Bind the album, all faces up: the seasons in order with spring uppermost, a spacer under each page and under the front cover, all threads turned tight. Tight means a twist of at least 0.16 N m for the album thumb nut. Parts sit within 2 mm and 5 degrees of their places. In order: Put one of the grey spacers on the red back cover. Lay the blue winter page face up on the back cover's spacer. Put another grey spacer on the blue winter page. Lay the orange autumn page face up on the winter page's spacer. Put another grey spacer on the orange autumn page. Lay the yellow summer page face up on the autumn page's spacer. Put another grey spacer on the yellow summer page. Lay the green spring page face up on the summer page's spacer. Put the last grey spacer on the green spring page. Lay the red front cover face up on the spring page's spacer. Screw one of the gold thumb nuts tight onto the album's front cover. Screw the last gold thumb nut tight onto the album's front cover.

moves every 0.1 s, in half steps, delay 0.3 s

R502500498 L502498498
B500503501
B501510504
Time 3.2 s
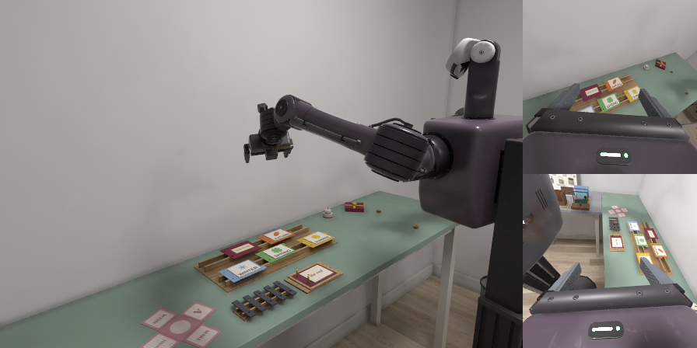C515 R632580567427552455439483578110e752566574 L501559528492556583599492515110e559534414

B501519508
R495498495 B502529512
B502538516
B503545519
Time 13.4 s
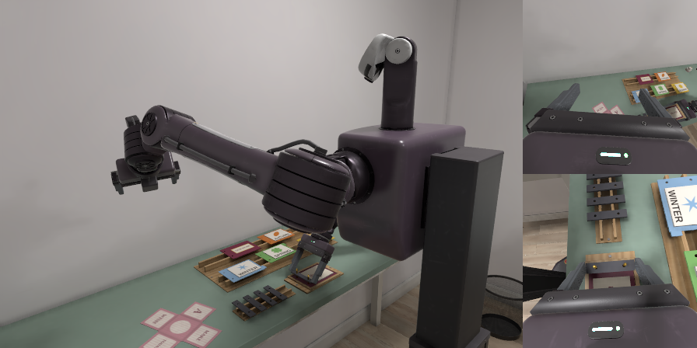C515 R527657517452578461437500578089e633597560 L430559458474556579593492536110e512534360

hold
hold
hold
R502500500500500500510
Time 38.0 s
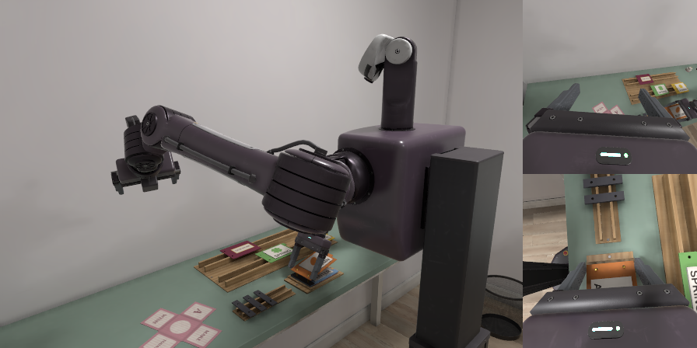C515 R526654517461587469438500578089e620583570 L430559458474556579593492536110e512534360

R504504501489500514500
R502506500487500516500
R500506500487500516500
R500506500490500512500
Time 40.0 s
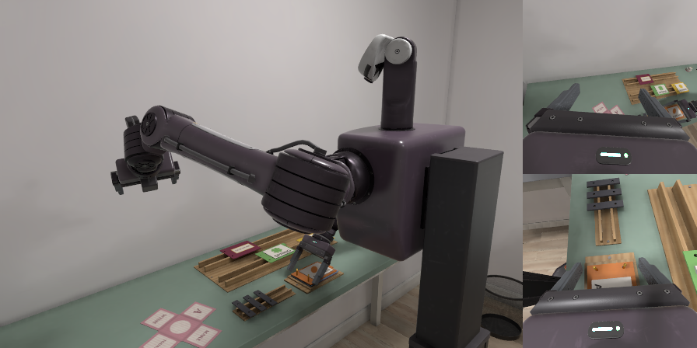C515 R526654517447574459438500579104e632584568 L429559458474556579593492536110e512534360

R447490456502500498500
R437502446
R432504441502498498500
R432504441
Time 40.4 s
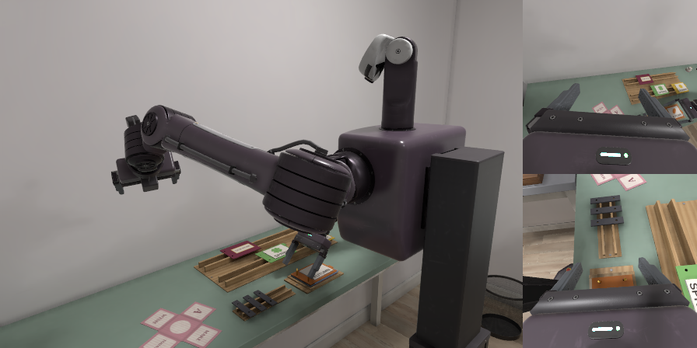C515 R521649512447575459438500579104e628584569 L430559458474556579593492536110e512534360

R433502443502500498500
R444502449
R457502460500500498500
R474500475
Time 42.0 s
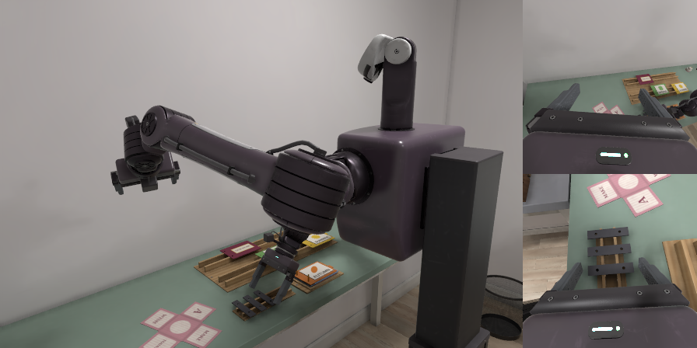C515 R495657491450577460437500578104e594595559 L430559458474556579593492536110e512534360

R502498500500498500482
hold
hold
hold
R504498501
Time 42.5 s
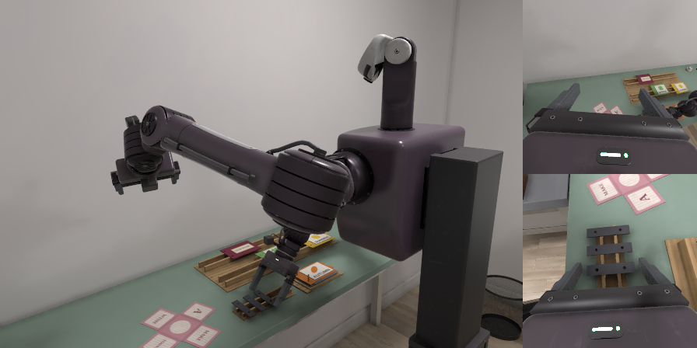C515 R495658491451577459437500578104e593595559 L430559458474556579593492536110e512534360

hold
R502496500500500502496
R502476500
R506456501502500500500
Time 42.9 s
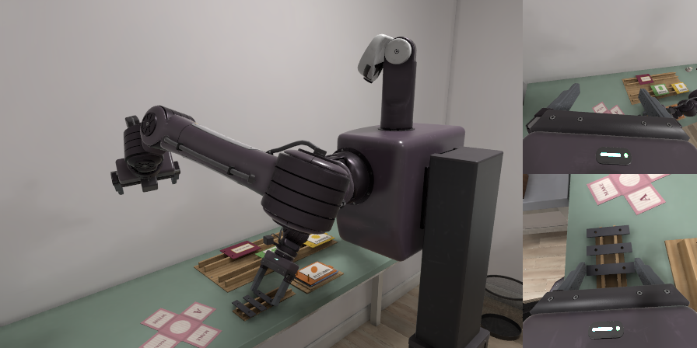C515 R495658492451577459437500577090e593595559 L430559458474556579593492536110e512534360

R515452509502500498500
R527458519503500494500
R548474539505500493500
R568494553508500491500
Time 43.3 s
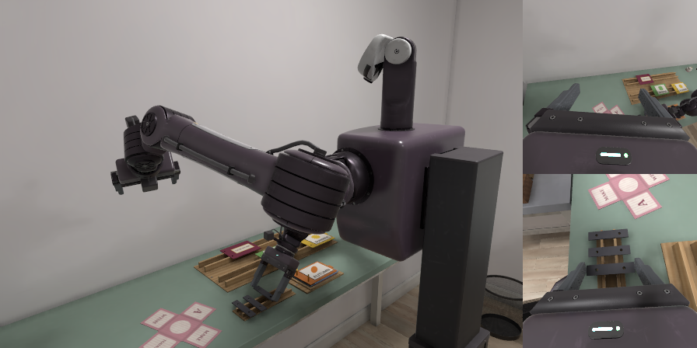C515 R496652492450577460437499577089e594592561 L430559458474556579593492536110e512534360

R578500563508500489500
R580502563510500488500
R576502561510500488500
R569502555508500487500
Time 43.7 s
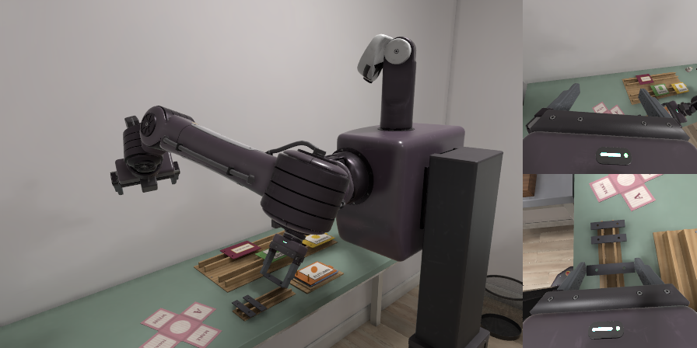C515 R507648501455581464437500578089e604587567 L430559458474556579593492536110e512534360

R553508542506500491500
R536514527505500495500
R518512511
R506506503
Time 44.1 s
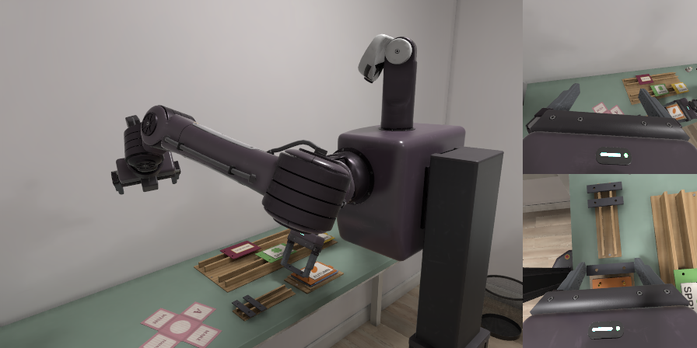C515 R523648514462587469437500578089e615582571 L430559458474556579593492536110e512534360

hold
hold
hold
hold
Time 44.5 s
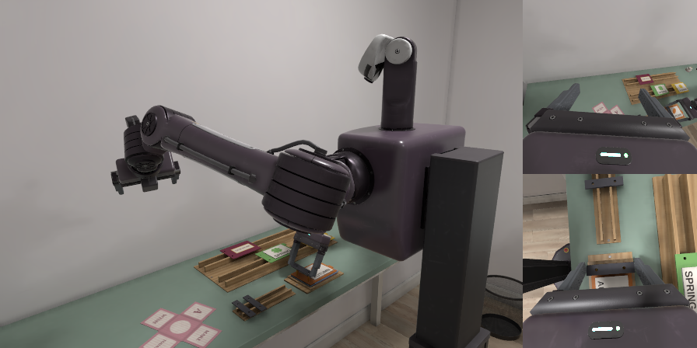C515 R526650517464588471437500578089e617581571 L430559458474556579593492536110e512534360

R502502500
R502508498500498500500
R502510498
R502510500
R502510500
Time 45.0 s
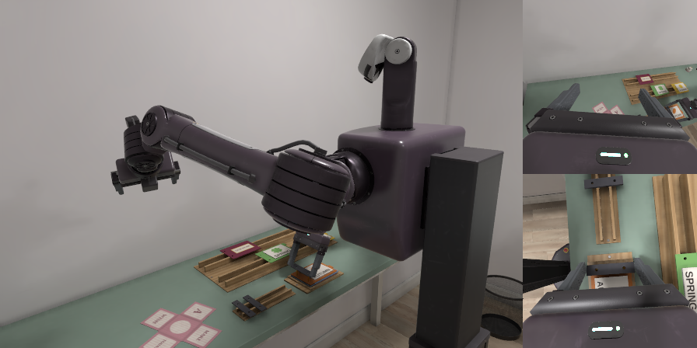C515 R526651517464588471437500578089e617582571 L430559458474556579593492536110e512534360

R502514498
R502508500
R506504503500500502500
R506502503495500505500
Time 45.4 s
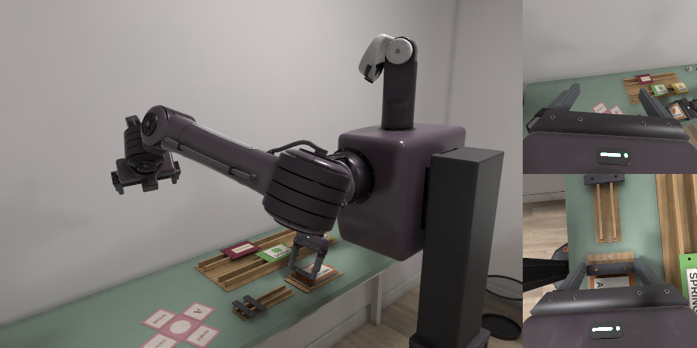C515 R526653517464589471436500577089e617582570 L430559458474556579593492536110e512534360

R506502501490500510500
R504504501489500514500
R502504500489500516500
R502506498487500516500
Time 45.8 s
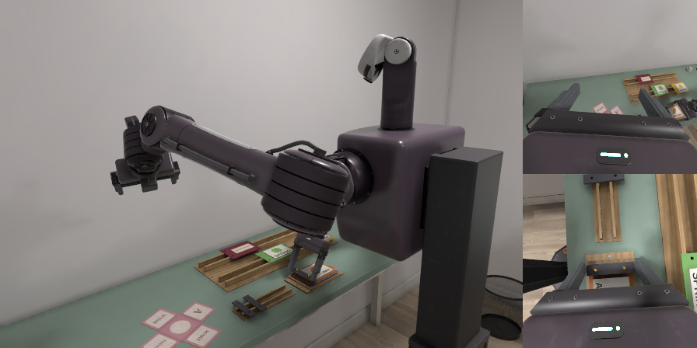C515 R526655517462587468436500577089e619583570 L429559458474556579593492536110e512534360

R500506498490500512500
R500506498495500507500
R502506498
hold
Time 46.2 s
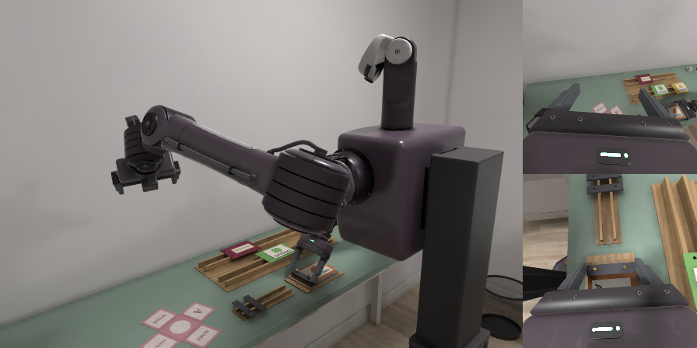C515 R526656517452578461437500577089e628585569 L430559458474556579593492536110e512534360

R502502500
hold
hold
hold
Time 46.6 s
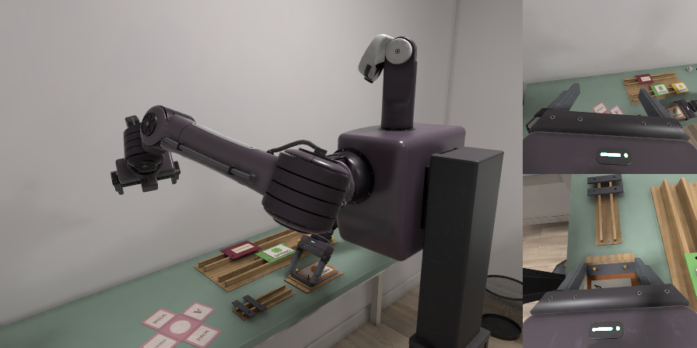C515 R526657517451577459437500577089e629585568 L430559458474556579593492536110e512534360

R502502500502500500510
hold
hold
hold
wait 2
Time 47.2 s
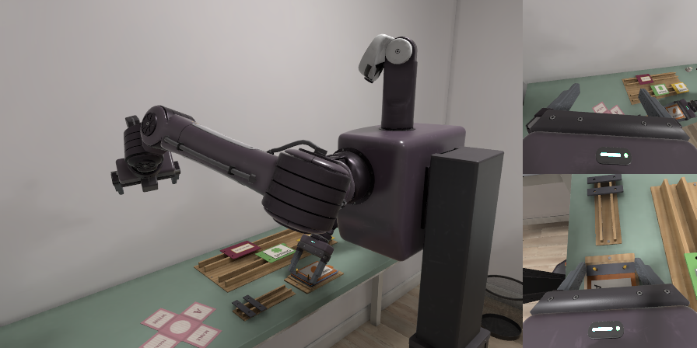C515 R526657517451577459437500577090e629586568 L430559458474556579593492536110e512534360

R504484499500500502506
R504462503
R505454519500500500500
R509464542
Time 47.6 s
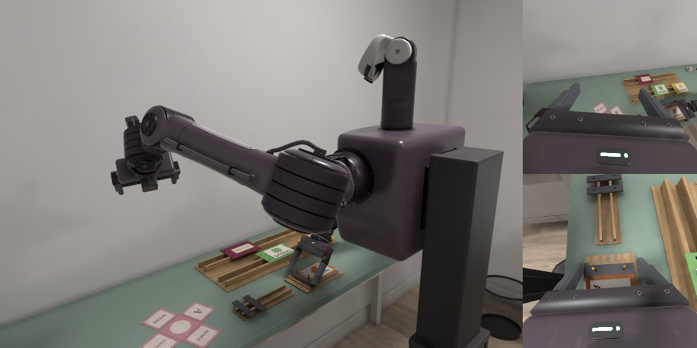C515 R526657517451577460437500577105e629586568 L430559458474556579593492536110e512534360

R516480568
R520492593
R519496605
R521498608500502498500
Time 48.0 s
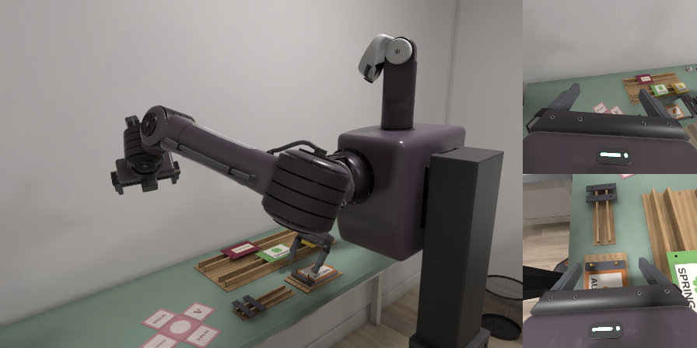C515 R528648526450577460437500577105e634580570 L429559458474556579593492536110e512534360

R521500608
R519500605
R519498605
R521498606
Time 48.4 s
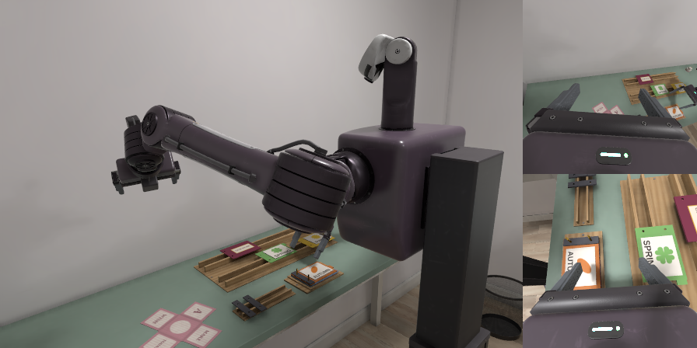C515 R532648549451577460437500578105e638575570 L430559458474556579593492536110e512534360

R520500593
R515500574
R509498548502502500500
R504498521
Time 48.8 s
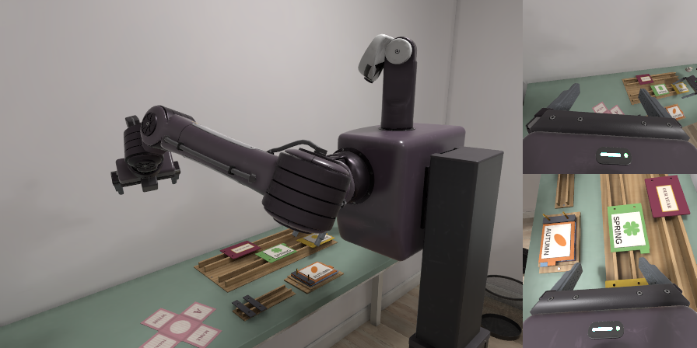C515 R536648570451577460437500578105e638572571 L430559458474556579593492536110e512534360

R503500505
hold
hold
hold
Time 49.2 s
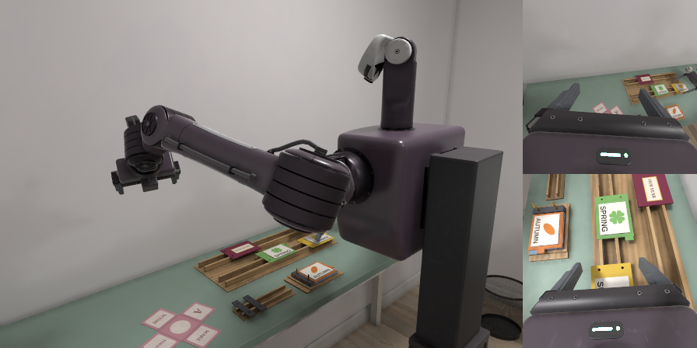C515 R537648579450577461438500578105e635571572 L430559458474556579593492536110e512534360

R502516498
R500534498500498500500
R500536498
R500528498
R502514498
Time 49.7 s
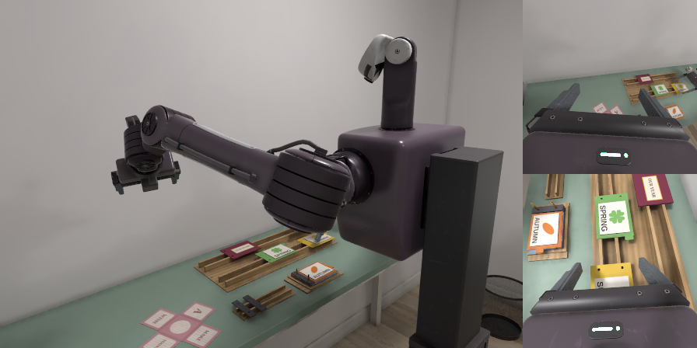C515 R537650579450577461438500578105e635572572 L430559458474556579593492536110e512534360

R502502498
hold
R502498498500500500481
hold
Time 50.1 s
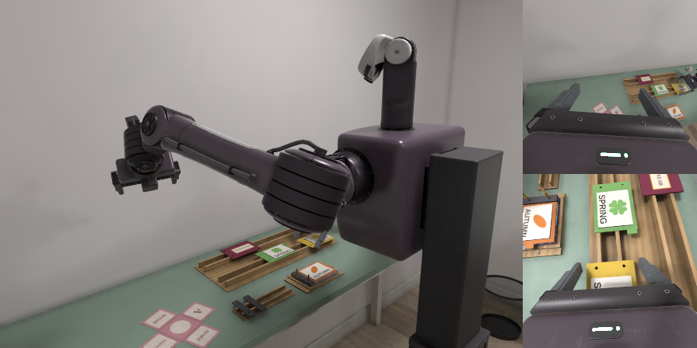C515 R537656578451577460437500578105e633574572 L430559458474556579593492536110e512534360

hold
hold
hold
hold
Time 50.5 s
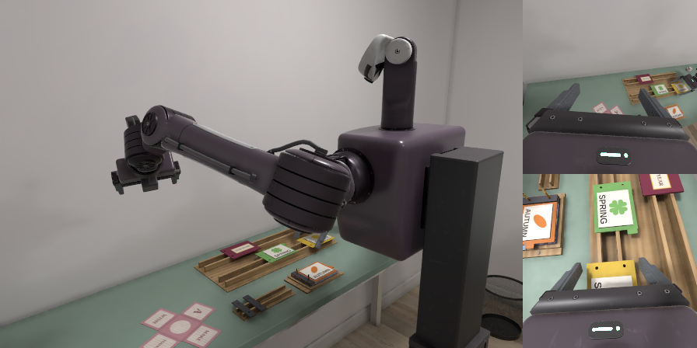C515 R537656578451578460437500578100e633574572 L430559458474556579593492536110e512534360

R502496500500500500496
R502478498
R501460494
R498460475502500498500
R496470455503500496500
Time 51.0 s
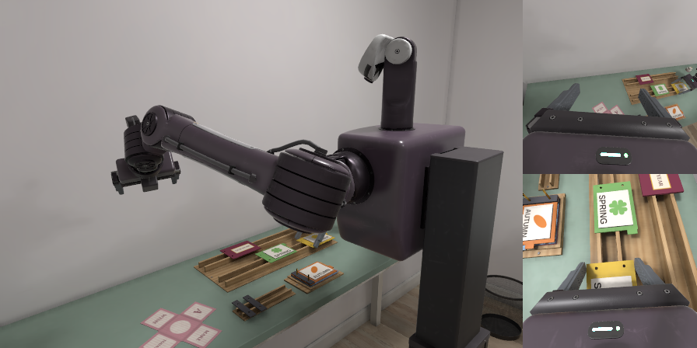C515 R537656578451578460437500578089e633574572 L430559458474556579593492536110e512534360

R490484431505500495500
R488496412505500493500e500500500
R487500404505500493500
R487500404505498493500
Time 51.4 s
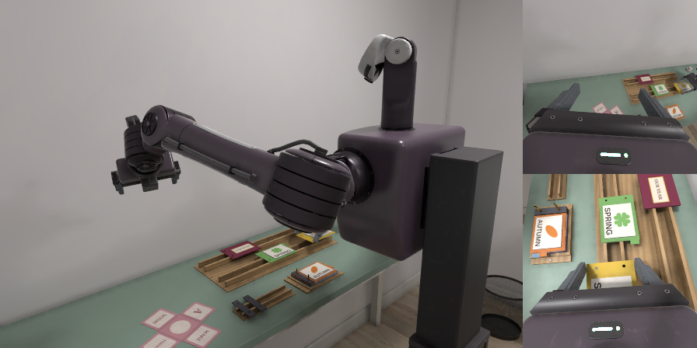C515 R536648572452579462437500578089e636572572 L430559458474556579593492536110e512534360

R487500402505498493500
R487500402505500493500
R487500402505500493500
R487500404505500495500
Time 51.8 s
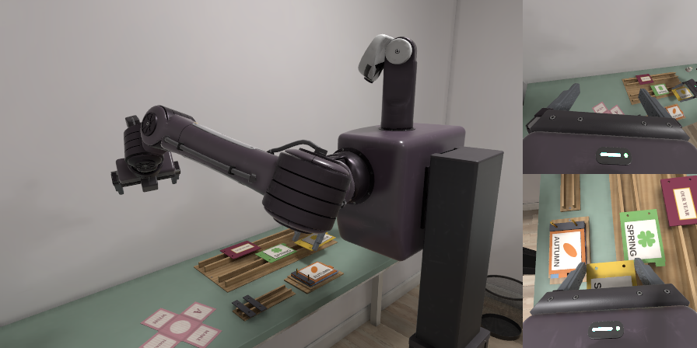C515 R532648551457584465437500577089e634573572 L430559458474556579593492536110e512534360

R488500410505500495500
R491502417505500493500
R493506438
R497510461502500498500
